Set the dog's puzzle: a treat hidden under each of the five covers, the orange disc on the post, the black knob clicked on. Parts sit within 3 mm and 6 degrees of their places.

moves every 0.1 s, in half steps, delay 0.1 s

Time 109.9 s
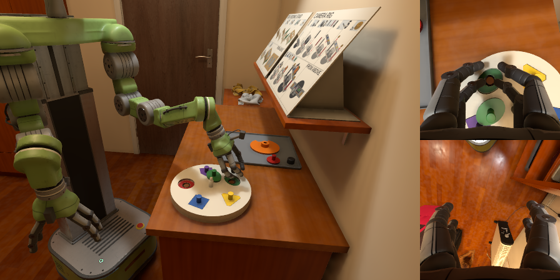C527 R412633358500600500597500525126t518426647i518574647m482574647r482426647e367596414 L530622422548587487475500403023t518521646i518482647m482484647r482516647e444590479

Lt500462475i500550459m500550458r500450458
Lt500464473i500545457m500545455r500455455
Lt500472480i500534470m500541461r500458461
Lt500477485i500528478m500536470r500464470
Lt500483489i500521485m500529478r500471478
Lt500489494i500514492m500522485r500478485
Lt500495497i500506497m500514491r500486491
Lt500502501i500498502m500505497r500495497
Lt500508502i500489505m500496501r500504501
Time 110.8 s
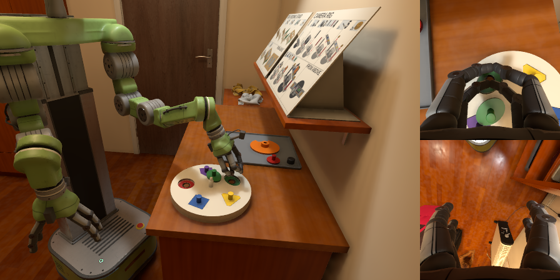C527 R412633358500600500597500525126t518426647i518574647m482574647r482426647e367596414 L530622422548587487475500403000t518510641i518499638m482495641r482505641e444590479

Lt500512504i500484507m500490504r500510504
Lt500501501i500497502m500501499r500498499
Lt500478489i500527482m500528481r500472481
Lt500461474i500547457m500546457r500454457
Lt500467475i500541459m500542457r500459457
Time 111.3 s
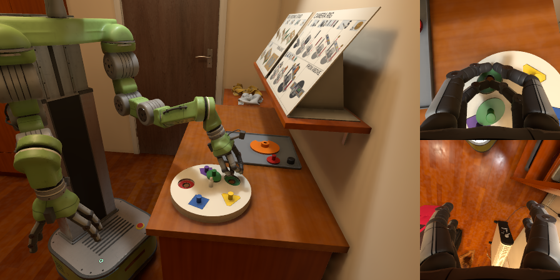C527 R412633358500600500597500525126t518426647i518574647m482574647r482426647e367596414 L530622422548587487475500403000t518509641i518499639m482495640r482505640e444590479

Lt500475482i500532472m500536467r500464467
Lt500481487i500525481m500530476r500470476
L495502502500506500500t500487492i500518488m500523484r500477484
L492506502500512500500t500493496i500511494m500516490r500484490
L494506503t500499499i500503499m500508496r500492496
L498506504t500505501i500494503m500499500r500501500
